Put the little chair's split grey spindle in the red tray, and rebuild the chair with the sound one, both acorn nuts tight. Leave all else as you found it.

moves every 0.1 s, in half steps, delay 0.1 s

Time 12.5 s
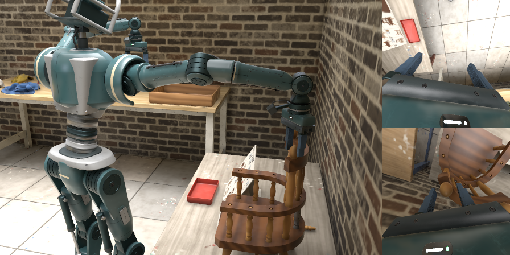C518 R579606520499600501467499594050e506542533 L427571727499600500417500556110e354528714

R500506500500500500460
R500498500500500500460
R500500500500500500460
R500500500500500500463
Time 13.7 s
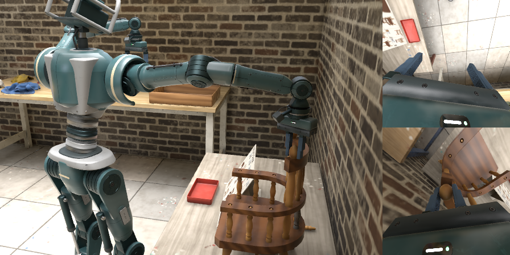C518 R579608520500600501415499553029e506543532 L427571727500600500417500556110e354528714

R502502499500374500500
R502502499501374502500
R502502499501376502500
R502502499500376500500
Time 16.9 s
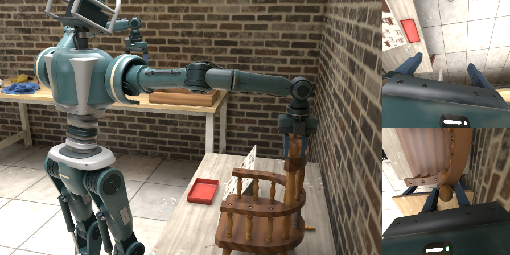C518 R579608520500600501598501478040e505547530 L427571727500600500417500556110e354528714

R500500500500624500500
R500498500499626498500
R500498500499626498500
R500500500500626500500e500502500
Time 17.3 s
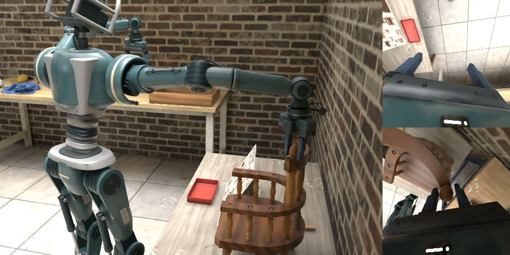C518 R579608520500600501533501406040e505545531 L427571727499600500417500556110e354528714

R501500502500626500500
R501500502500626500500
R500500497499626498500
R500498500499624498500
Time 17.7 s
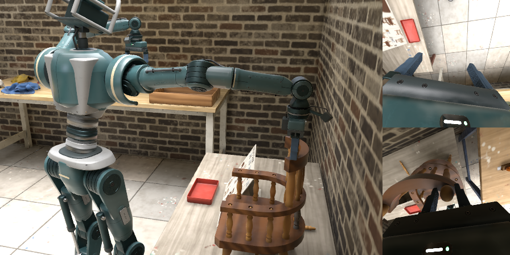C518 R579608520499600501457500410040e506545531 L427571727499600500417500556110e354528714

R500500500500626500500
R500500500500626500500
R500500500500626500500
R500500500500624500500
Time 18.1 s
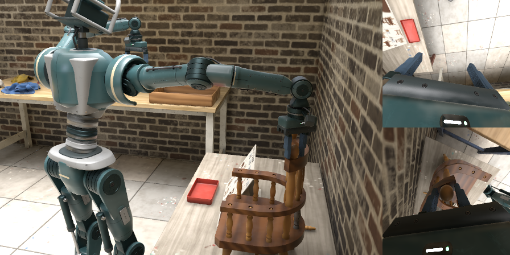C518 R579608520500600501403500478040e506544532 L427571727499600500417500556110e354528714

R500500500502624499500
R500500500499624498500e499496498
R500500500500626500500
R501500502500618500500
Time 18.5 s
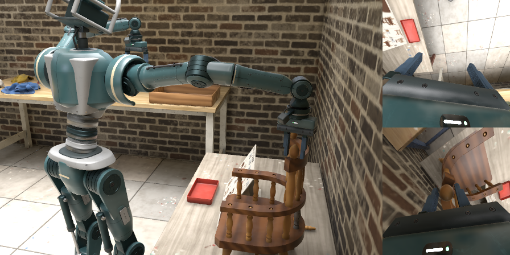C518 R579608520500600501422500562040e506542532 L427571727499600500417500556110e354527714

R500500500500576500500
hold
hold
hold
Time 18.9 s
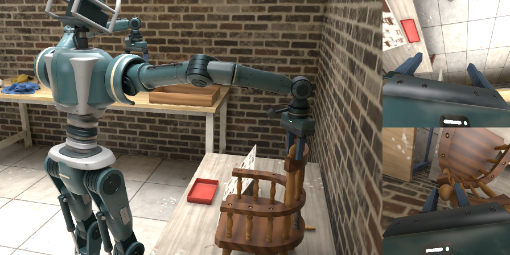C518 R579608520500600501467499594040e506542533 L427571727499600500417500556110e354527714

R500500500500500500460
hold
hold
hold
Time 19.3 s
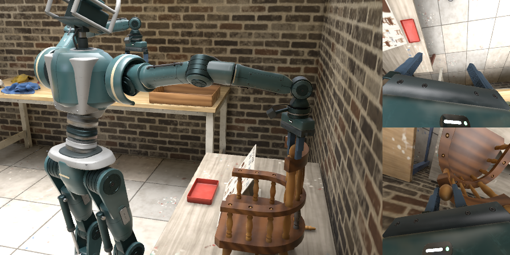C518 R579608520500600501467499594030e506542533 L427571727499600500417500556110e354527714

R500500500500472500500
R500500500500426500500
R500500500500390500500
R500500500500378500500
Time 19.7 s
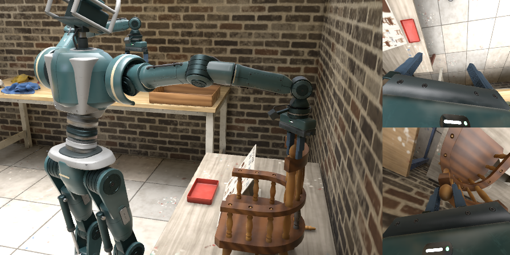C518 R579608520500600501446499584029e506542533 L427571727500600500417500556110e354527714

R500500500500374500500
R500500500500374500500
R502500499498374501500
R502500499498374501500
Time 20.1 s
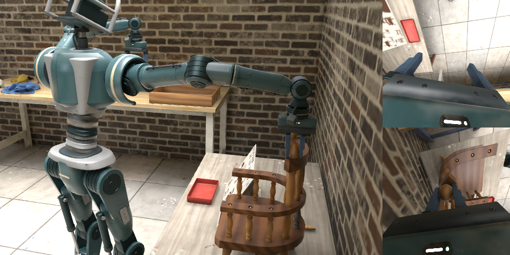C518 R579608520500600501401500511029e505543532 L427571727500600500417500556110e354527714

R502500499501376502500
R502500499501374502500
R503500497500374500500
R503500497500374500500e497512497
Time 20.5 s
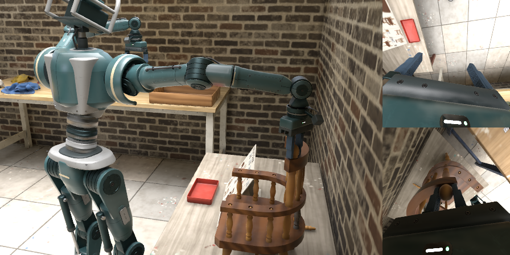C518 R579608520499600501429500429029e506544531 L427571727500600500417500556110e354527714

R504502499500374500500
R504502499500376500500
R503502500500376500500
R503502500500374500500
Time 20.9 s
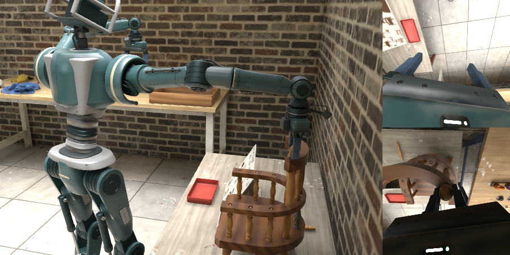C518 R579607520499600501522501403029e505546530 L427571727500600500417500556110e354528714

R504502502500374500500
R503502503500374500500
R503502503501374502500
R503502503501374502500
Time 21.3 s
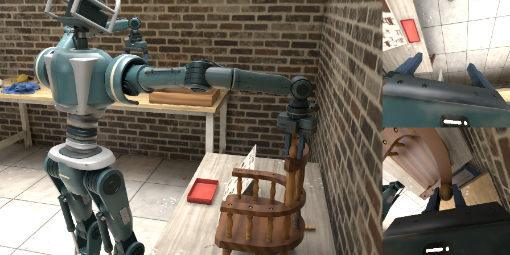C518 R579607519500600500590500457029e505546530 L427571727500600500417500556110e354528714

R503502503501374502500
R500502503501376502500
R500502503501376502500
R500502503501374502500
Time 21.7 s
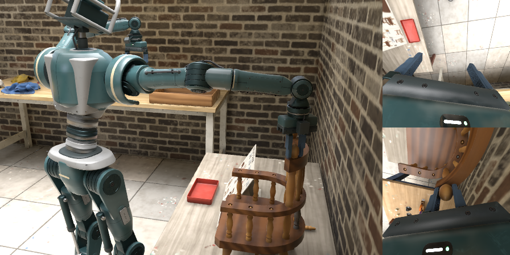C518 R579607519500600500594500533029e505547530 L427571727500600500417500556110e354528714

R500502503501400502500
R500502503501450502500
hold
R498502501500498500500
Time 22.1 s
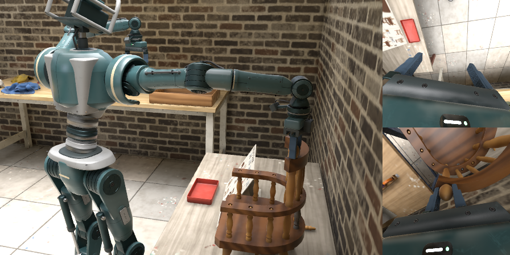C518 R580607519500600501554499584029e505547530 L427571727500600500417500556110e354528714

Re498508494
hold
hold
hold
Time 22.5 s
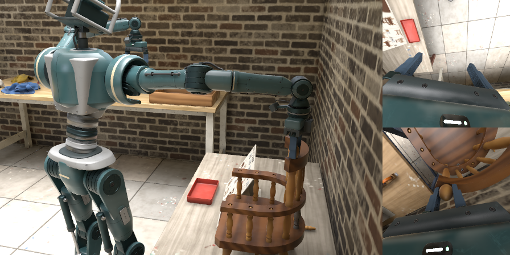C518 R580607519500600501553499585029e505548529 L427571727499600500417500556110e354528714

R500500500500500500500
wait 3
R498502501501550502511
R498502501501600502500
R498502501500624500500
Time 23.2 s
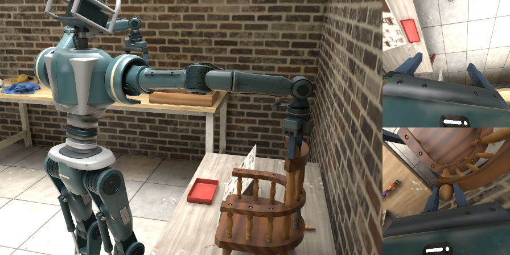C518 R579607520500600501571499571039e505548529 L427571727500600500417500556110e354528714

R500500500499624498500
R500500500500626500500
R500498500500626500500
R500500500500626500500
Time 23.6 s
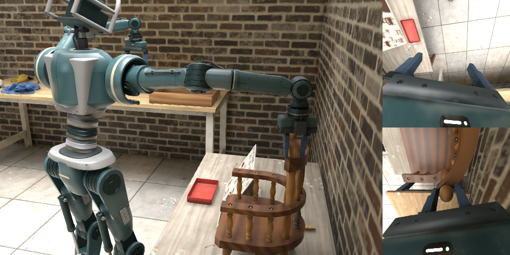C518 R579607520500600501599500489040e505547530 L427571727500600500417500556110e354528714

R502500499499626498500
R500500500500626500500e500502500
R500498500500624500500
R500500500500624500500
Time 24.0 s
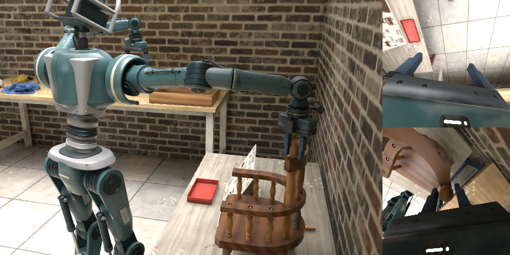C518 R579607520500600501553501415040e505546530 L427571727500600500417500556110e354528714

R500500500499626498500
R500500500499626498500
R500498500500624500500
R502500499500626500500
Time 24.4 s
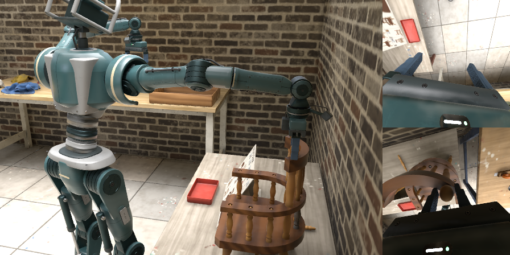C518 R579607520500600501468500405040e505545530 L427571727500600500417500556110e354528714

R500500500500626500500
R500500500500624500500e500502500
R500498500500624500500
R500502500500626500500
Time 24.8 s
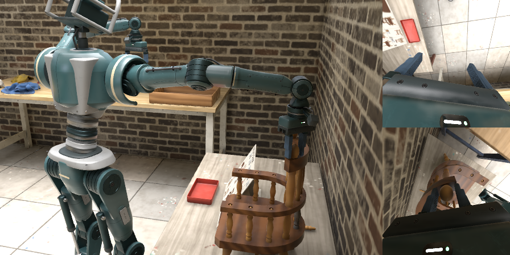C518 R579607520500600501406500467040e506545531 L427572727500600500417500556110e354528714

R500500500499626498500
R498500501499624498500
R498500501500624500500
R500500500500624500500
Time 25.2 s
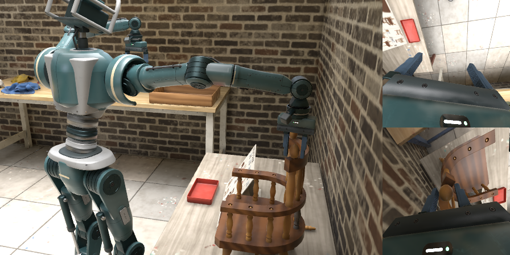C518 R579608520500600500415500553040e505543531 L427571727500600500417500556110e354528714

R502498499500618500500
R500498500500576500500
R500500500
hold
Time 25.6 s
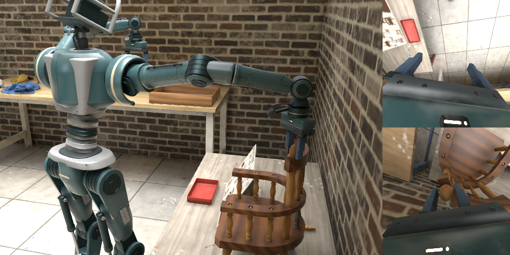C518 R579607520499600500467499594040e506542533 L427571727499600500417500556110e354528714

R500500500500500500500
R500500500
hold
R500500500500500500460
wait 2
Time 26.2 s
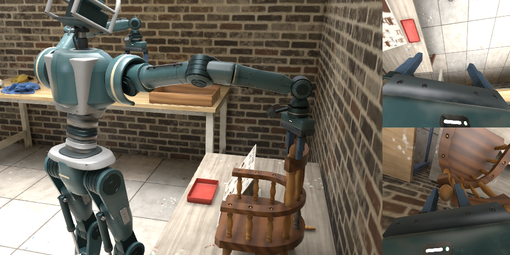C518 R579607520499600500467499594038e506542533 L427571727500600500417500556110e354528714

hold
R500500500500490500500
R500500500500450500500
R500500500500404500500
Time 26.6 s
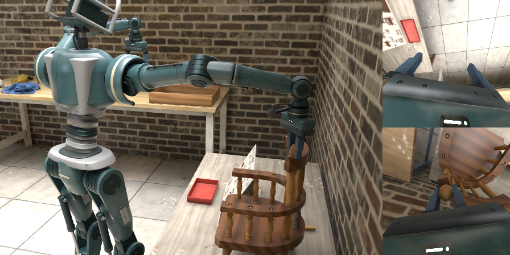C518 R579607520499600501465499594029e506542533 L427571727499600500417500556110e354528714

R500500500500380500500
R500500500500376500500
R500500500501376502500e499512496
R500500500501374502500
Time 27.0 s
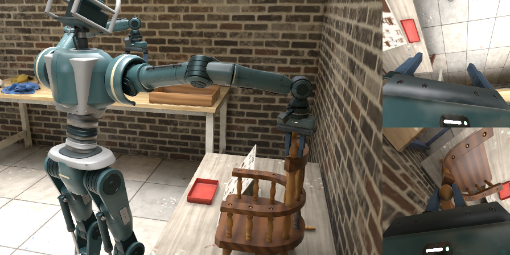C518 R579607520500600501406500533029e506543532 L427571727500600500417500556110e354528714

R500500500500376500500
R502500499500376500500
R502502499500374500500
R502502499500374500500
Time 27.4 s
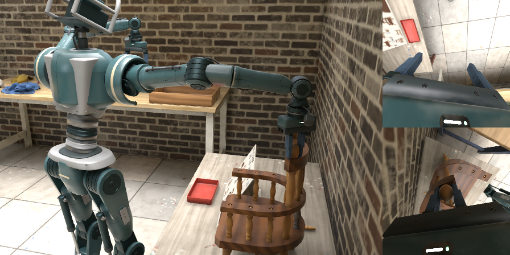C518 R579607520500600501410500457029e505544531 L427571727500600500417500556110e354528714

R502502499500374500500
R502502499500376500500
R502502499500374500500
R503502500500374500500
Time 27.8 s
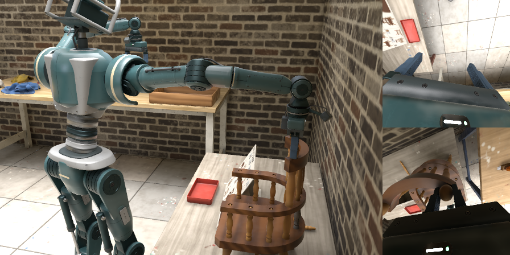C518 R579607520500600501488501401029e505545530 L427571727500600500417500556110e354528714

R503502500500374500500e500512497
R501502502500376500500
R501502502500374500500
R501502502500374500500
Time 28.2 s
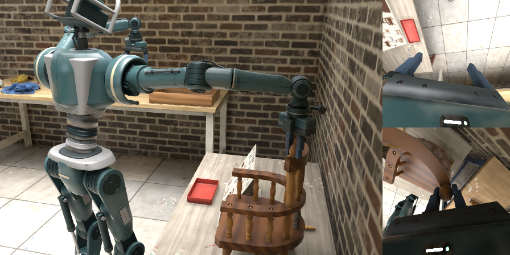C518 R579607520500600501562501422029e505546530 L427571727500600500417500556110e354528714

R501502502500374500500
R501502502500374500500
R501502502500374500500
R501502502500374500500
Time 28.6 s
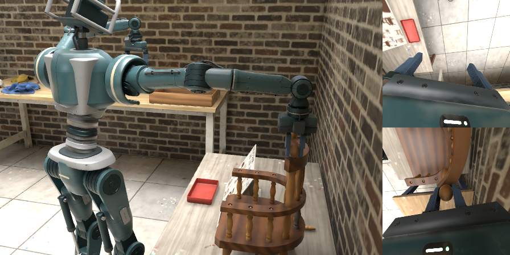C518 R579607519500600501599500511029e505547530 L427571727500600500417500556110e354528714

R498502501500374500500
R498504501500382500500
R498504501498424501500
R498504501498470501500
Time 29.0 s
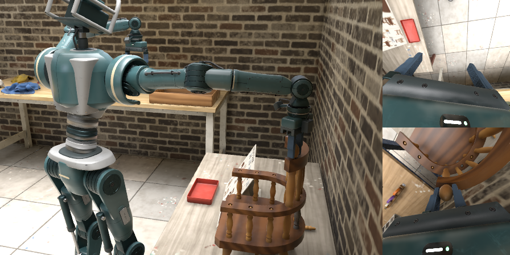C518 R580607520500600501564499577029e505547529 L427571727499600500417500556110e354528714

hold
hold
R500500500500500500500
hold
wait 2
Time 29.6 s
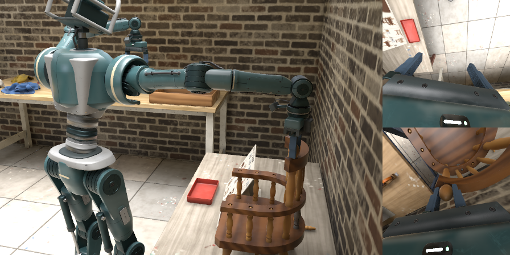C518 R580607520500600501553499585029e505547530 L427571727499600500417500556110e354528714

R500502500500550500511
R498502501500600500500
R500502500500624500500
R500500500500624500500
